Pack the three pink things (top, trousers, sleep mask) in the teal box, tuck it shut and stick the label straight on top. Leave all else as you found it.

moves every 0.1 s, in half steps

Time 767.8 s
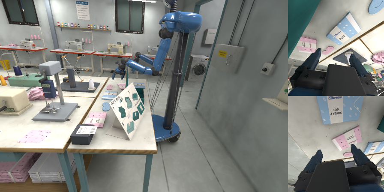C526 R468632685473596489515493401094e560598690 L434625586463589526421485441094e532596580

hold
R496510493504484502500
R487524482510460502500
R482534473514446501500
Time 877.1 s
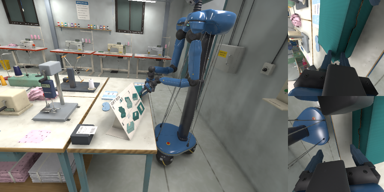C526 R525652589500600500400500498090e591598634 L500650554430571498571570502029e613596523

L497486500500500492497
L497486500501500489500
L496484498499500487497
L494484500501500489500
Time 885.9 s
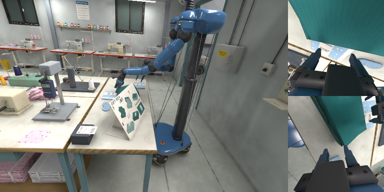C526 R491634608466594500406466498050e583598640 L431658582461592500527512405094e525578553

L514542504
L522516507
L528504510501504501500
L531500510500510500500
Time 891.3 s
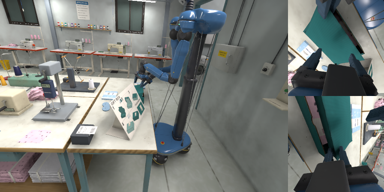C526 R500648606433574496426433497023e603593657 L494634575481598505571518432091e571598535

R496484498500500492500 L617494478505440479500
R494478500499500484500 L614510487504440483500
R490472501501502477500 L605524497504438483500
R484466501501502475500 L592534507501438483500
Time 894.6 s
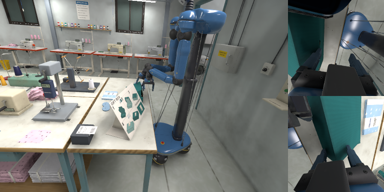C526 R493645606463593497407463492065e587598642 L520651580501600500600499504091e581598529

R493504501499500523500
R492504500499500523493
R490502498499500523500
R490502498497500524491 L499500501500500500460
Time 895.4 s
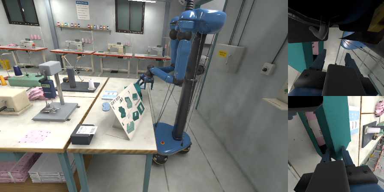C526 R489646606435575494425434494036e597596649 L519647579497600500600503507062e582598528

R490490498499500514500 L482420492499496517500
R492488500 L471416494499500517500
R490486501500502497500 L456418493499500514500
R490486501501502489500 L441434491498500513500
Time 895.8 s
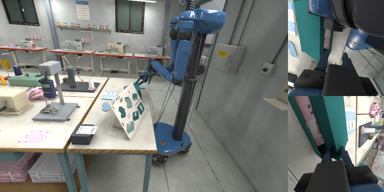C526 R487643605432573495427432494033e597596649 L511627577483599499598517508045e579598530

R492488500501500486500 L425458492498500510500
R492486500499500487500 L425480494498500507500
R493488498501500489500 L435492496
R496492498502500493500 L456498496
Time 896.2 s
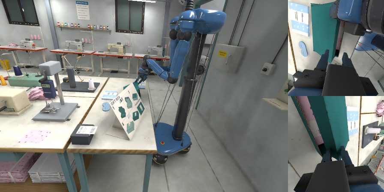C526 R486641605439579495421439493032e593597646 L496623576480598498598521508045e570598536

L482498498
R501498501500500500497
R501500501500500500509
R500500500
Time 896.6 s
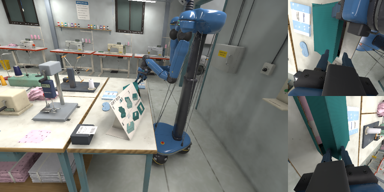C526 R486640605439579495421439493032e592597646 L495622576479598498597521508045e569597537

hold
hold
hold
hold
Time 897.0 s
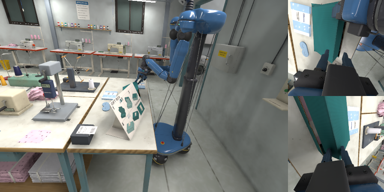C526 R486640605439579495421439493032e592597646 L495622576479598498597521508045e569597537

hold
L518540508505498520500
L536580516512498540500
L540596518517504549500
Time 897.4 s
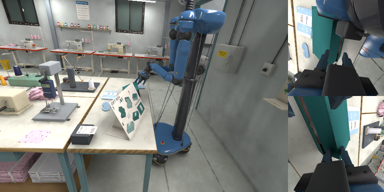C526 R486640605439579495421439493032e592597646 L500634578461592503592539510045e580598530

L534596518521510551500
L530590516523514544500
L525578516522516534500
L504562510514514525500
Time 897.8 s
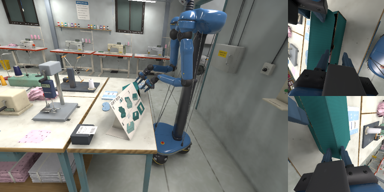C526 R486640605439579495421439493032e592597645 L505650581438577519579561510045e595594513

L483548505508508517500
L482526500504504510500
L494508500
hold
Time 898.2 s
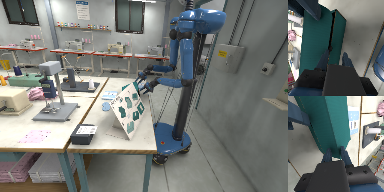C526 R486640605439579495421439493031e592597645 L503657582433570524574567509045e596594513

hold
hold
hold
R508482500500500500529 L536498495496492474515
R518460502500500500540 L573494491491486451540
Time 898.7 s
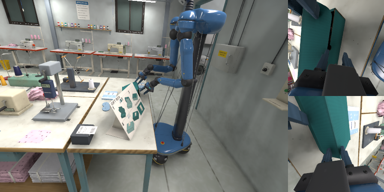C526 R486639605439579495421439493031e593597646 L506657581438576521578562510045e596594512

R524432503500500500540 L592494493489488448540
R521416500501498499540 L594498491487490450540
R490432485512478495540 L583494491484492450540
R451462472523458493540 L566486490483494451534
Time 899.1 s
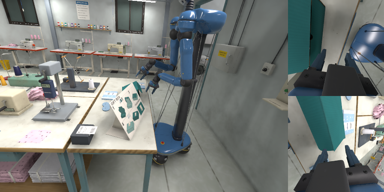C526 R489624604441580494421440485066e591597645 L525656579469595509595530513070e593594512

R433482466529448490529 L545484478484504458500
R431490465529446490500 L531488469486512467500
R434504465527446492500 L518492478491510481500
R437520465527446494500 L506496492496504493500
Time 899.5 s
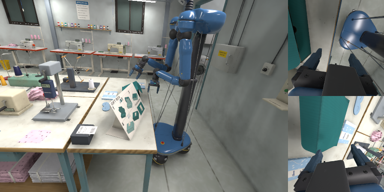C526 R474622597450586490432454443094e572598635 L532653574492600500600508506090e592595516

R438536464526446496500
R437548465523444496500 L503500500
R431556465520444495500
R428560465520444495500
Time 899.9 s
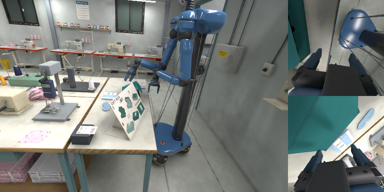C526 R460632589459590486462469413094e556594629 L533653574493600500600507506090e592596517

R428562465519442497500
R431560465517442498500
R438556470516448499500
R443552473514454498500
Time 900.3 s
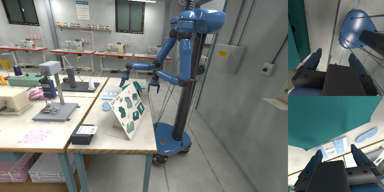C526 R444646581468593483502483402094e537585622 L532653574493600500600507506090e592596517

R461554481510466499500
R486562491506484500500
R507564499500496500500
R515552502499500501500
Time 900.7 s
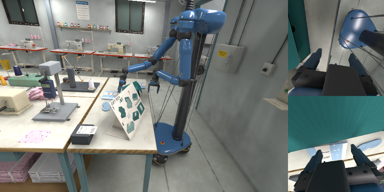C526 R440659579472594483517487402094e526577617 L532653574493600500600507506090e592596517

R520534504
R524514506500502500500
R528502507500504500500
R538500509500508500500
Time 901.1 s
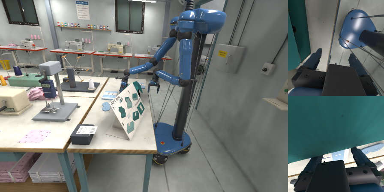C526 R444663580471594483516487402094e531581619 L533653574493600500600507506090e592596517

R542502511500508500500
R542504511500508500500
R534504508
R521500505499504499500
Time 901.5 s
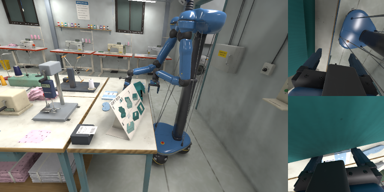C526 R453663582470594485511487401094e541587622 L533653574493600500600507506090e592596517

R511502503
R504500502500502500500
hold
R501500499
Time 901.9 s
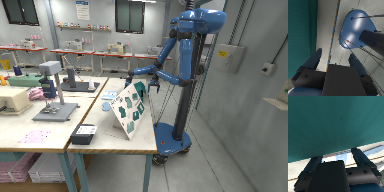C526 R454663582470594485510487401094e543588623 L532653574493600500600507506090e592596517

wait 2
R500500500
hold
L490502504
L467506514500502506500
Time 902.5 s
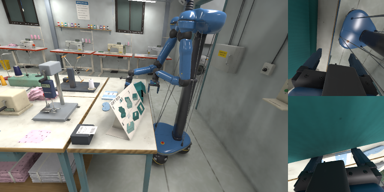C526 R454663582470594485510487401094e543588623 L532653574493600500600507506090e591596517

L451508523500504508500
L446508524
L448508523
L454508520500500503500
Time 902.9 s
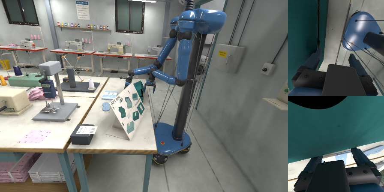C526 R454663582470594485510487401094e543588623 L521655579490599499599510505090e585597525

L464512514
L481522509
L496534504500500497500
L504546502500500492500
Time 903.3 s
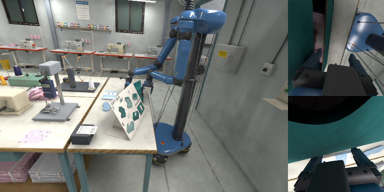C526 R454663582470594485510487401094e542588623 L516660581490599499599510504090e581598528

L504550502502500490500
L504546502500500492500
L504546499500500492500
L503532500
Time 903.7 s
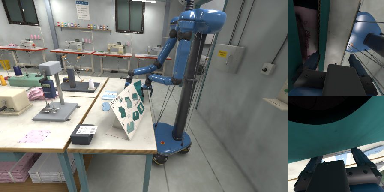C526 R454663582470594485510487401094e543588623 L516670582496600500600504505090e579598531

L500520500500500500500
L494514500500500503500
L489512499500500506500
L482512498500502508500
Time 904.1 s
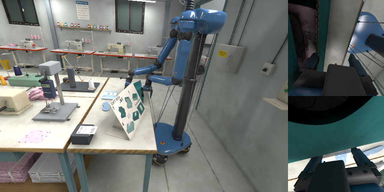C526 R454663582470594485510487401094e542588623 L515672581491600499599509505089e579598530

L480510499500502508500
L483508499
L489500499500500500500
L496484498500500500500
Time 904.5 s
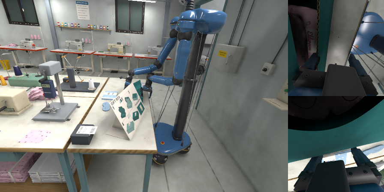C526 R454662582469594485510487401094e542588623 L513672581486599499599514504089e580598529

L503470500500500497500
L517474501499500484500
L524492503501500477500
L514518501501498483500
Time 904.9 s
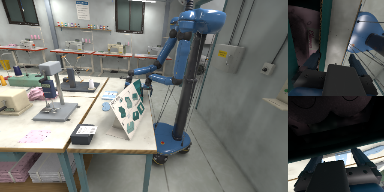C526 R454663582470594485510487401094e542588623 L516668581494600500600506504090e579598530

L504534499
L494528500500500503500
L489516499500500508500
L483512499499500511500
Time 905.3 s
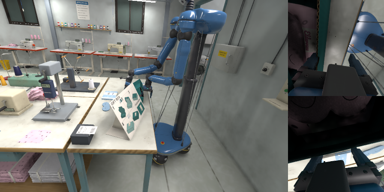C526 R454663582470594485510487401094e542588623 L516672581492600499600508505089e579598530

L479510500501502510500
L480508499500500506500
L489498499
L497476500500500503500
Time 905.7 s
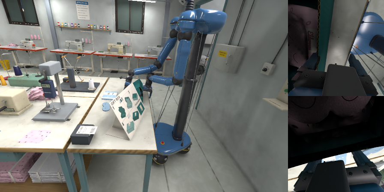C526 R454662582469594485510487401094e542588623 L513672581486599499599514505089e580598530

L504458502
L511452501
L514462501500500497500
L508480500500500497500
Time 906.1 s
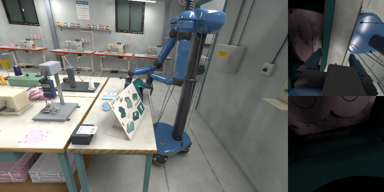C526 R454663582470594485510487401094e542588622 L515663581485599499599515505090e582598527

hold
hold
L498512504501500489500
L501528507501500480500
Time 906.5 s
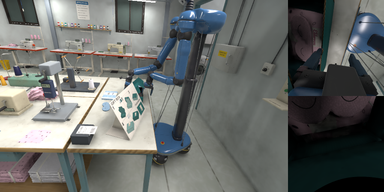C526 R454663582470594485510487401094e542588622 L516664582489599499599511505090e581598528

L503536506501500483500
L504540502501500489500
L503532500502500493500
L500522500500500497500
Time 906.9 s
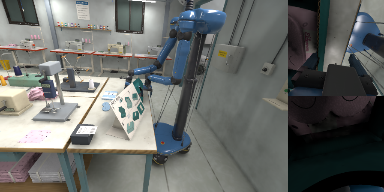C526 R454663582471594485510487401094e542588623 L516671582497600500600503504090e578598532

L494514500498500504500
L489514499500500508500
L483512499500500508500
L479508497500500508500
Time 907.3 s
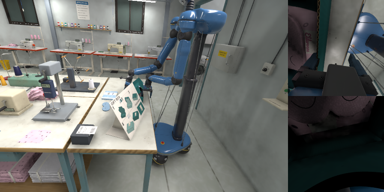C526 R454662582470594485510487401094e542588622 L515672582491600500599509505088e578598531

L477504499501500510500
L475500499499500511500
L473496500499500511500
L473494500499500511500
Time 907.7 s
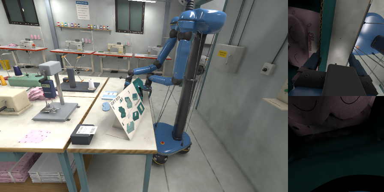C526 R453662582469594485509487401094e542588622 L511671582482598499598518504088e580598530

L470500500500500508500
L470502500501500507500
L472504501500500506500
L475504499
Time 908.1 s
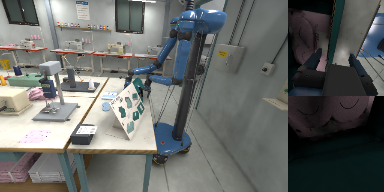C526 R453662582471594485510487401094e541587622 L507671582475597499597525504088e579598530

L479500500
L489492502
L503482503500498497500
L515472502
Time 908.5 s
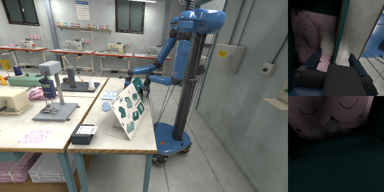C526 R453662582472595485510487401094e541587622 L505670582475597499597525504090e579598530

L530472503502500493500
L540476502502500487500
L540476499501498483500
L534476496500498482500
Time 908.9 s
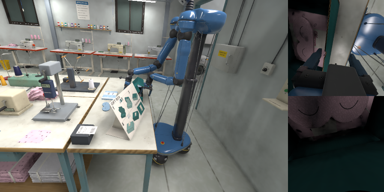C526 R454662582471595485509487401094e541587622 L513664582481598499598519504090e582598528

L520484498
L507494499
hold
hold
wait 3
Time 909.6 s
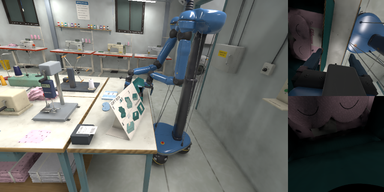C526 R454662582471594485509487401094e542588622 L515662581486599499599515505090e582598527

hold
hold
L489506497506502516490
L479510495512504532480
L481506490514504536500
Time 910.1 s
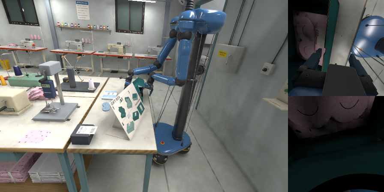C526 R454662582471594485509487401094e542588622 L512664581471595505596529504087e586597524

L488494489515506535500
L504474486517508525500
L522454483516506509500
L545438481513504491500
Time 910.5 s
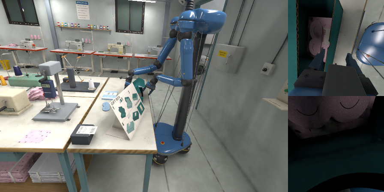C526 R454663582470594485509487401094e542588623 L515656577459590517591541504070e596594514

L559426479510504478500
L548412481507504475500
L528400486503502479500
L499400493496500487500
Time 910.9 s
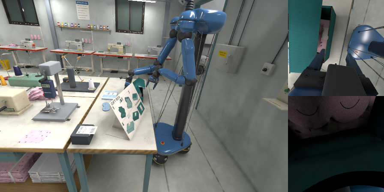C526 R454663582470594485509487401094e542588623 L523639574473594522596527504070e602592513

L475408499492498494500
L448428501487496498500
L423450501486496499500
L413476502489498499500
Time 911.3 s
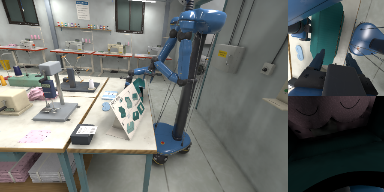C526 R454663582470594485509487401094e543588623 L510622574474596513597525504070e589597524

L416494505490498498500
L429502502
L446502500497498497500
L470500500
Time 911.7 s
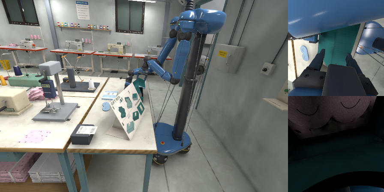C526 R454663582470594485509487401094e542588623 L496622574477597509597523504070e575598533

hold
hold
hold
hold
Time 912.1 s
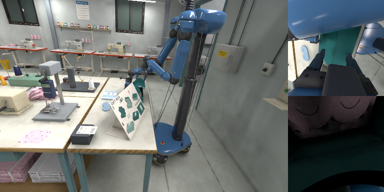C526 R454663582470594485510487401094e542588623 L496622574476597509597523504070e574598534

hold
L501502501
hold
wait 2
L501512501501500499496
